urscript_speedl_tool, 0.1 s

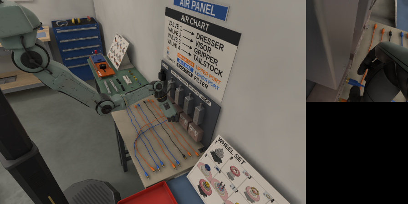R 147 836 939, 25 91 33, 38 22 -90, 16, tips 22 31 129, 23 81 130, 8 52 89, -14 48 80. Base. Camera 889, 0 60 80, 100 -1 0

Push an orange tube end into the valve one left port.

speedl(in_tool([-0.046, -0.024, -0.081, 0.04, -0.07, -0.20]), a=5)
rq_move(219)
set_thumb([0.000, 0.000, 0.000])
set_index([0.000, 0.000, 0.000])
set_middle([0.000, 0.000, 0.000])
set_ring([0.000, 0.000, 0.000])
set_base([0.000, 0.000, 0.00])
